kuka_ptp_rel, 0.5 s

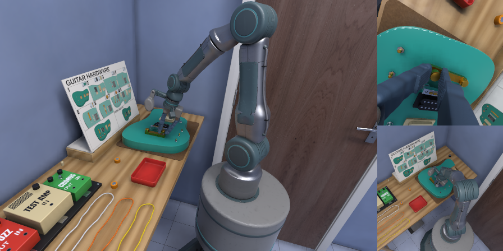R joints 22 5 133 19 31 37, 428 -120 80, 26 7 -96, 93 26 27, 18. Torso joints 98. Base. Camera 58 655 575, 26 -84 -47, -94 -34 9

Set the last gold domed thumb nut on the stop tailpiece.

PTP_REL {A1 -0.03, A2 0.56, A3 0.41, A4 0.63, A5 -0.92, A6 -0.69}
GRIP(0.0)
